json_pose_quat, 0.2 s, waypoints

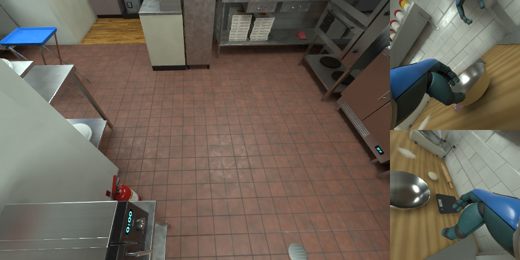R 622 -265 262, 6 7 -100, 70 71 9, 60, tips 15 9 124, 21 84 126, 4 84 125. L 431 -73 127, 57 8 -82, -81 -12 -57, 30, tips 15 -24 124, 21 -69 125, 4 -70 125. Base. Camera -1541 599 838, 2 56 -83, 100 -4 -1
{"right": {"position": [0.622, -0.265, 0.262], "rotation": [0.017, 0.378, 0.925, 0.043], "gripper": 0.060, "thumb": [0.015, 0.009, 0.124], "index": [0.021, 0.084, 0.126], "middle": [0.004, 0.084, 0.125]}, "left": {"position": [0.431, -0.073, 0.127], "rotation": [0.226, -0.723, 0.623, -0.196], "gripper": 0.030, "thumb": [0.015, -0.024, 0.124], "index": [0.021, -0.069, 0.125], "middle": [0.004, -0.070, 0.125]}, "base": [0.000, 0.000, 0.000]}

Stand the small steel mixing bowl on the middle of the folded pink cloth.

{"right": {"position": [0.621, -0.265, 0.262]}, "left": {"position": [0.436, -0.073, 0.120], "gripper": 0.031, "middle": [0.004, -0.070, 0.126]}}
